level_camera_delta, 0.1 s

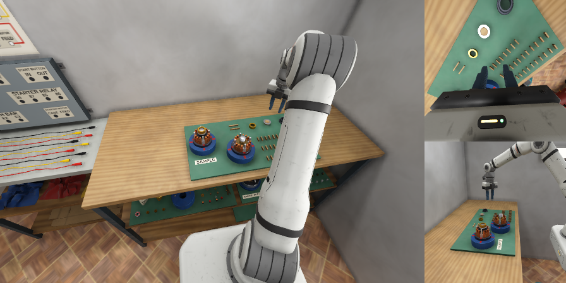R 294 504 659, -1 100 -1, 84 0 -55, 33. Base. Camera 680, 0 74 67, 100 0 0

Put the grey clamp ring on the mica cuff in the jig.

R543520536500501500500 B500500500
